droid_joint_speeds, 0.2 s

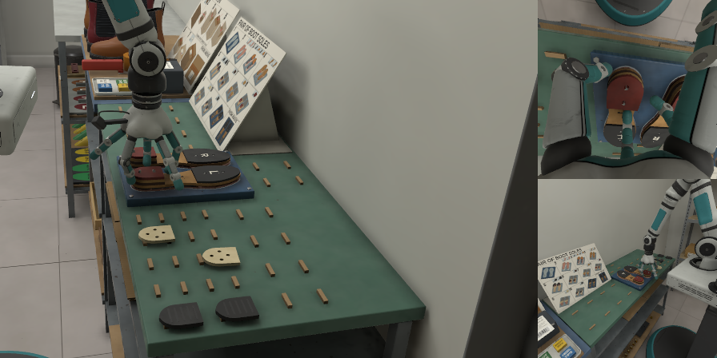R joints -6 18 138 4 25 -49, 401 42 55, -1 3 -100, 63 78 1, 79, tips 0 -48 147, 113 -36 129, 28 38 147, -28 39 146, -113 -37 129. Torso joints 719. Base. Camera 393 -1233 641, 19 89 -42, 98 -18 8

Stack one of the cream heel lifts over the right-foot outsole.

[0.00, -0.03, 0.00, 0.00, 0.03, 0.01, 0.50, 0.000, 0.000, 0.000, 0.000, 0.000, 0.000, 0.000, 0.000, 0.000, 0.000, 0.000, 0.000, 0.000, 0.000, 0.000, 0.000, 0.000, 0.000, 0.00]
